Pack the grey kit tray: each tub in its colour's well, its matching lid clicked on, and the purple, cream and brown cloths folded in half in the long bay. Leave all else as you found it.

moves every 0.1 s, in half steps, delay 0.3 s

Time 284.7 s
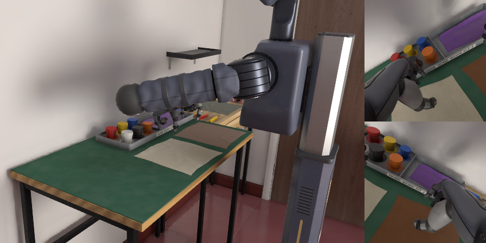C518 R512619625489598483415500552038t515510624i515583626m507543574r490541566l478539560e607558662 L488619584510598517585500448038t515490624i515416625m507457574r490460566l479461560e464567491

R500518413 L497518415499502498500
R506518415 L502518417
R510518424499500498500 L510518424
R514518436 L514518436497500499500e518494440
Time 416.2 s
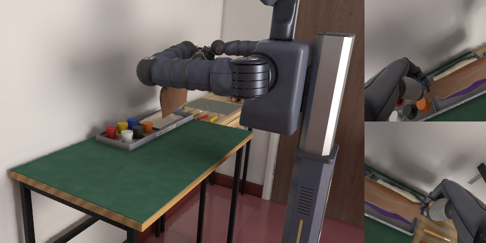C518 R509588673480597489414488550000t514539625i516552626m506545563r490543556l478542551e620542661 L483585627500597523586512450000t516457623i517444623m507455563r490457556l478458551e475552528

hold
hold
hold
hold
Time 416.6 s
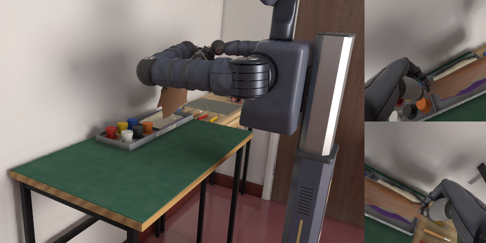C518 R509588673480597489414488550000t514539625i516552626m506545563r490543556l478542551e620542661 L483585627500597523586512450000t516457623i517444623m507455563r490457556l478458551e475552528

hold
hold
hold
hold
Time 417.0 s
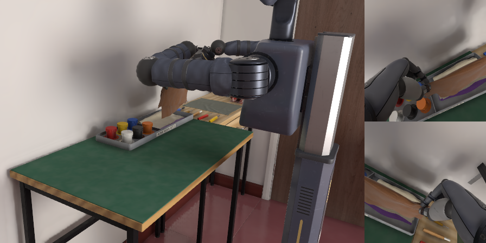C518 R509588673480597489414488550000t514539625i516552626m506545563r490543556l478542551e620542661 L483585627500597523586512450000t516457623i517444623m507455563r490457556l478458551e475552528

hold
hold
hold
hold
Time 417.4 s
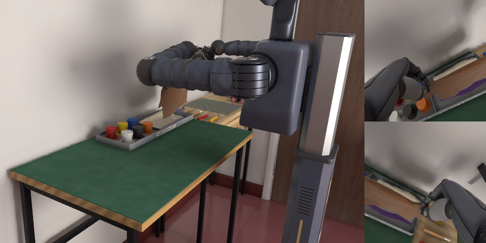C518 R509588673480597489414488550000t514539625i516552626m506545563r490543556l478542551e620542661 L483585627500597523586512450000t516457623i517444623m507455563r490457556l478458551e475552528

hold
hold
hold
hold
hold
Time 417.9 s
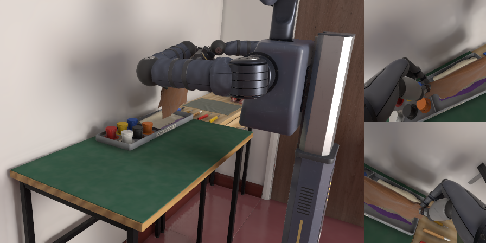C518 R509588673480597489414488550000t514539625i516552626m506545563r490543556l478542551e620542661 L483585627500597523586512450000t516457623i517444623m507455563r490457556l478458551e475552528

R500500500498500496500
R498500501494500492500
R496500502492500486500
R496500502490500480500
R494500502486500478500
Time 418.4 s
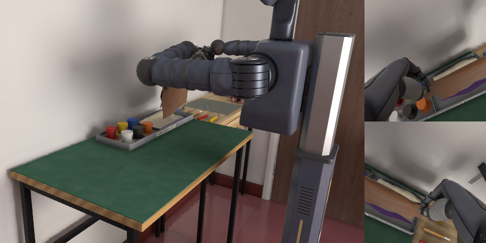C518 R509588673483598487414492550000t514539625i516552626m506545563r490543556l478542551e619542661 L483585627500597523586512450000t516456623i517444623m507455563r490457556l478458551e475552528

R494500502485500474500
R494500502483500470500
R494500502483500470500
R494502502485500469500
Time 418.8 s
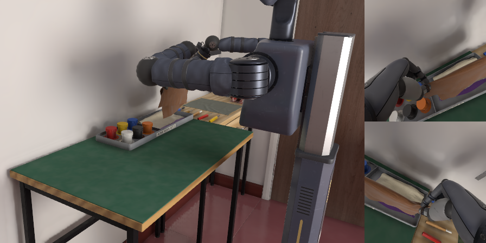C518 R509588673499597477414511550000t514539625i516552626m506545563r490543556l478542551e610540663 L483585627500597523586512450000t516457623i517444623m507455563r490457556l478458551e475552528

R495502504485500469500
R495502504483500470500
R494502502484500472500
R494502502487500475500e442490492
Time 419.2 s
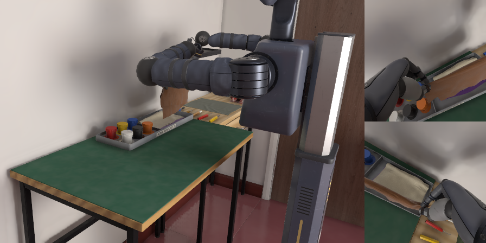C518 R508588673518592467418533547000t514539625i516553626m506545563r490543556l478542551e600538663 L483585627500597523586512450000t516457623i517444623m507455563r490457556l478458551e475552528

R496502502489500479500
R498500501491500484500
R500502500494500490500
R500500500498500494500
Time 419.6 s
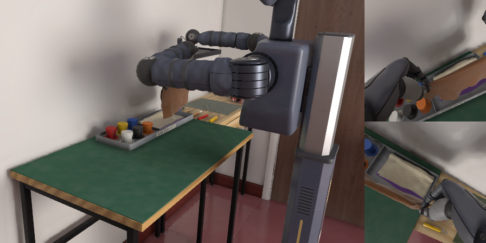C518 R508588674537582455428556542000t514539625i516553626m506545563r490543556l478542551e584535662 L483585627500597523586512450000t516457623i517444623m507455563r490457556l478458551e475552528

hold
hold
hold
hold
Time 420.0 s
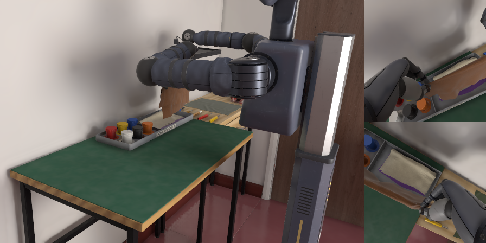C518 R508588674541578453431560540000t514539625i516553626m506545563r490543556l478542551e581536661 L483585627500597523586512450000t516457623i517444623m507455563r490457556l478458551e475552528

hold
hold
hold
hold
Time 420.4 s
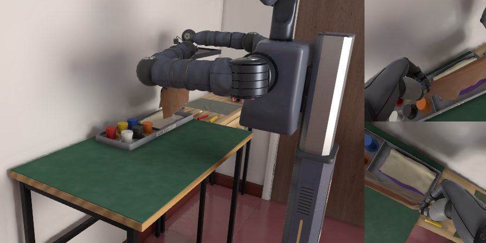C518 R508588674541578453431560540000t514539625i516553626m506545563r490543556l478542551e581535661 L483585627500597523586512450000t516457623i517444623m507455563r490457556l478458551e475552528

hold
R503500497502500504500 L505500496
R508502492503500507500 L508498492499500498500
R514500488506500510500 L512498488498500496500
R519500483508500514500 L515498485498500494500
R524500479510500520500 L520498481498500494500
R529502475514500522500 L521496478498500494500
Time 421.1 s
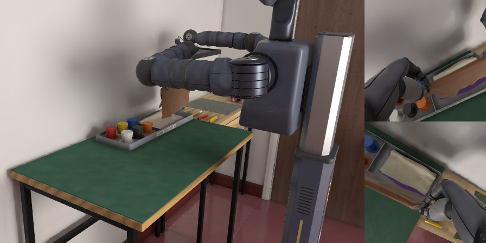C518 R509589673538580455429557541000t514539625i516553626m506545563r490543556l478542551e583536661 L484585626501597522586511450000t516457623i517444623m507455563r490457556l478458551e475552528

R530502472514500522500 L523496477495500493500
R530502472512500523500 L522496475495500493500
R528502473512500523500 L522498475496500495500
R529504471512500523500 L524500475496500495500
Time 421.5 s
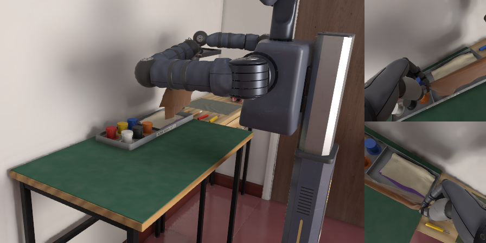C518 R514589668526589463422542546000t514539625i516553626m506545563r490543556l478542551e598537663 L489584622505598521586507450000t515457623i517444623m507455563r490457556l478458551e474552527

R534510466511500521500 L530504472498500494500
R539516464510500518500 L537510469498500496500
R544522464508500514500 L542518465
R544526464506500510500 L542520465e497510493
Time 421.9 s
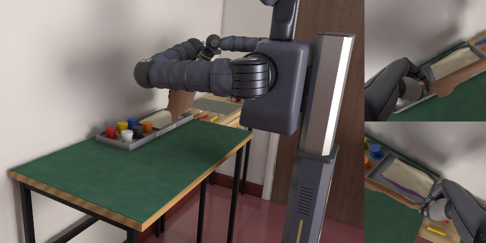C518 R519591662510595471416523549000t514539625i516553626m506545563r490543556l478542551e614540662 L494584616509598518586502450000t515456623i517444623m507455563r490457556l478458551e473553525

R543528463504500509500 L542520465e498508494
R543526463505500511500 L542522465
R545528464506500510500 L542522465
R544528464506500508500 L542522465
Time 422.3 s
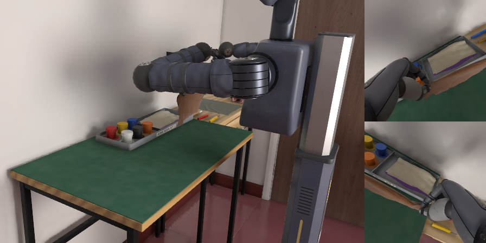C518 R528595654500597477414511550000t514539625i516553626m506545563r490543556l478542551e629543658 L503588609509598518586501450000t515457623i517443623m507455563r490457556l478458551e473556524

R540532466503500507500 L539524469e501500502
R534536473503500507500 L532532473e499486503
R516542487 L512538488e500494500
R496546502 L491542504
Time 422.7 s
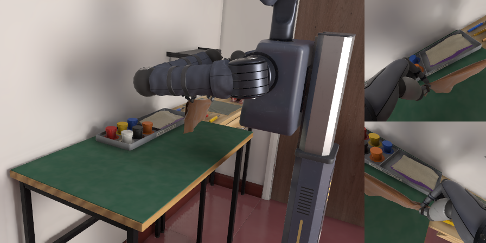C518 R538603646492598482414502550000t514539625i516553626m506545563r490543556l478542551e644546650 L514594600509598518586501450000t516457623i517443623m507455563r490457556l478458551e473559524

R475540513 L470540517
R463534520 L455536523499500498500
R462530523 L455534523
R465532521498500501500 L459538521502500499500e499532483
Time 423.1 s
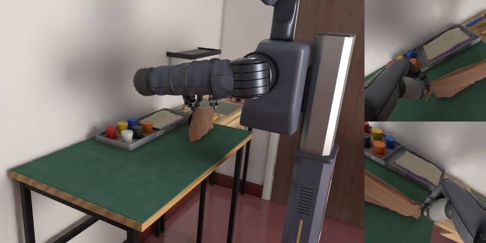C518 R539611645490598482414500550000t514539625i516552626m506545563r490543556l478542551e645546650 L514601600509598517586501450000t516456623i517443624m507455563r490457556l478458551e473559523

R469536519497500503500 L461540521504500498500e499532483
R469536519497500503500 L461542521506500498500e497522482
R467536520 L461542521
R469534519498500501500e458500518 L465542519504500498500
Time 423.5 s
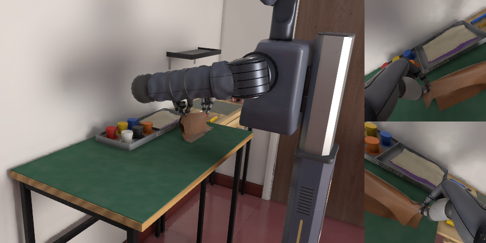C518 R530619650489598481414500550000t514539625i516552626m506545563r490543556l478542551e633547656 L504611606511598518586499450000t516456623i517443624m507455563r490457556l478458551e472565519

R478528516496500502500e468500511 L478542514504500498500i503522490
R487520510497500503500e481502506 L490538508506498498500
R493514505497500503500e491500504 L500530504506498498500
R496508502497500503500 L501522502504500498500
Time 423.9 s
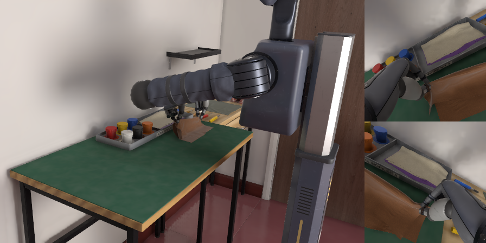C518 R525626653489597479413501550000t514539625i516552626m506545563r490543556l478542551e626547659 L497619609512597520586499449000t516456623i517443624m507455563r490457556l478458551e472568517

R499504503 L501510502
hold
L502500499
hold
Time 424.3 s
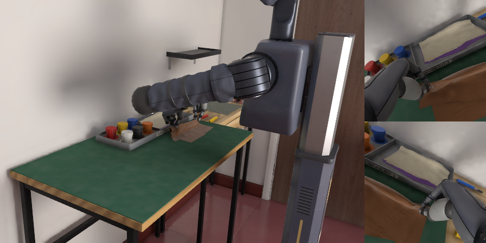C518 R523629655487596477413500550000t514539625i516552626m506545563r490543556l478542551e623547660 L496625611513596523587500450000t516456623i518444624m507455563r490457556l478458551e473572516

hold
hold
hold
hold
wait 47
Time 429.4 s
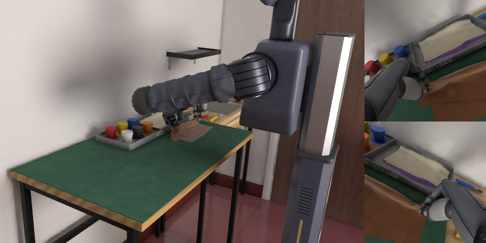C518 R523629655486596477413500550000t514539625i516552626m506545563r490543556l478542551e623547660 L497625611514596523587500450000t515455622i518444624m507455563r490457556l478458551e473573516

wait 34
R500496500
R498492501
R496488502
R496486502
R495482504
R495478504
R495480504
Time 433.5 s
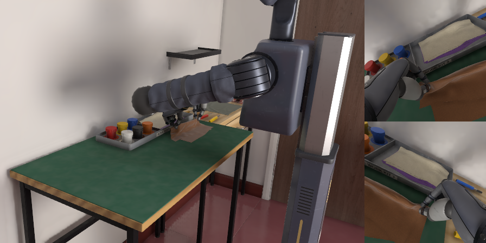C518 R523627655486596477413500550000t514539625i516552626m506545563r490543556l478542551e623547660 L497625611513596523587500450000t515455622i518444624m507455563r490457556l478458551e473573516

R495484504
R497488503
R498492501
R498494501
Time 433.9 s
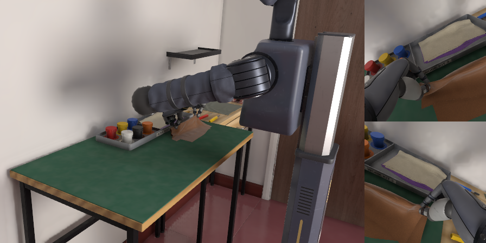C518 R522623656486596477413500550000t514539625i516552626m506545563r490543556l478542551e624546660 L497625611514596523587500450000t515455622i518444624m507455563r490457556l478458551e473573516

hold
hold
hold
L504500500
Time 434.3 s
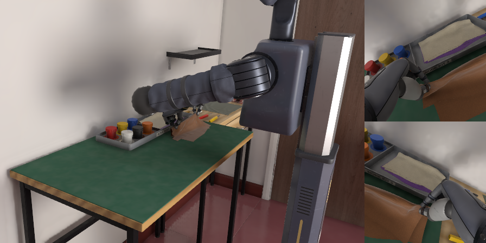C518 R521621656486596477413500550000t514539625i516552626m506545563r490543556l478542551e624546660 L497625611514596523587500450000t515455622i518444624m507455563r490457556l478458551e473573516

L511500500502500499500
L518500501
L522500501502500499500
L529500503504500498500
L534502503504500498500
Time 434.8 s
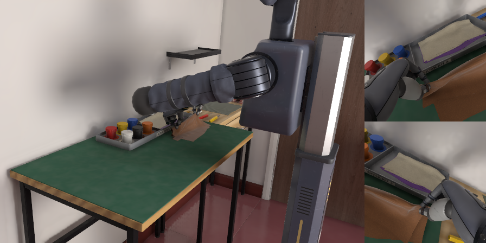C518 R521621656486596477413500550000t514539625i516552626m506545563r490543556l478542551e624546660 L498625611514596523586500450000t515455622i518444624m507455563r490457556l478458551e473573516

L536502502504500498500
L536502502504500498500
L535506505504500498500
L534510503504500498500e512508514
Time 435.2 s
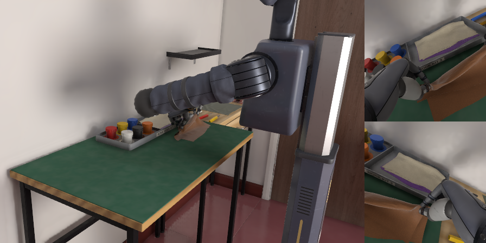C518 R521621656486596477413500550000t514539625i516552626m506545563r490543556l478542551e624546660 L504625611515596525587500450000t515455622i518444624m507455563r490457556l478458551e475575518

L535512505503500497500
L533512506503500497500
L530516505504500498500
L528518504504500498500
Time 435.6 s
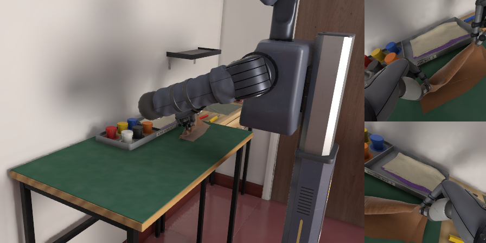C518 R521621656486596477413500550000t514539625i516552626m506545563r490543556l478542551e624546660 L511626612516595528587500450000t515455622i518444624m507455563r490457556l478458551e478578521

L519520503
L509522501
L504518498
L502514499
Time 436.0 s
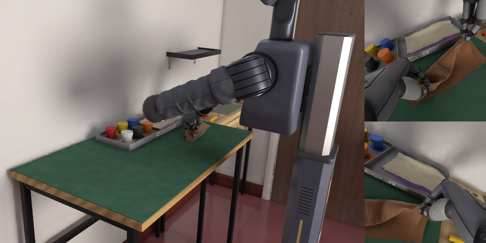C518 R521621656486596477413500550000t514539625i516552626m506545563r490543556l478542551e624546660 L518630614518594530587500450000t515455622i518444624m507455563r490457556l478458551e481581523

hold
hold
hold
R499500503
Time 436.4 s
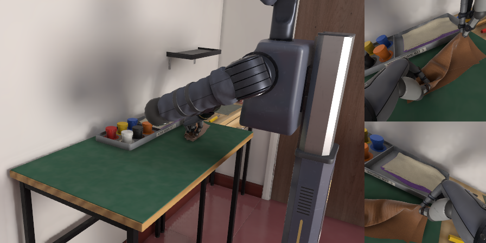C518 R521621656486596477413500550000t514539625i516552626m506545563r490543556l478542551e624546660 L520633614518594531586500450000t515455622i518444624m507455563r490457556l478458551e483584523

R500498504
R500496506
R499494509
R498492512
R499492513
